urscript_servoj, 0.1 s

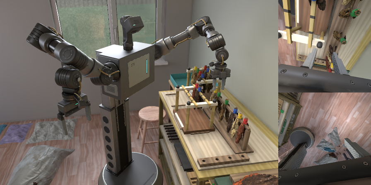R joints 15 136 -22 112 -69 40 104, 270 -600 404, 0 0 -100, 0 -100 0, 110. L joints 125 28 -122 97 -65 27 112, 567 228 315, 7 -9 -99, 71 70 -1, 44. Torso joints 766. Camera 940 -1033 931, -55 70 -46, 79 61 -3
servoj([0.2662, 2.3767, -0.3848, 1.9593, -1.2105, 0.6960, 1.8206]) # right
rq_move(0) # right
servoj([2.1821, 0.4851, -2.1374, 1.6852, -1.1304, 0.4728, 1.9635]) # left
rq_move(154) # left
set_torso([0.766])

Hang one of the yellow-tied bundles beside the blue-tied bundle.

servoj([0.2643, 2.3762, -0.3848, 1.9569, -1.2105, 0.6967, 1.8192]) # right
servoj([2.1031, 0.3763, -2.1443, 1.4192, -1.0920, 0.5035, 1.8531]) # left
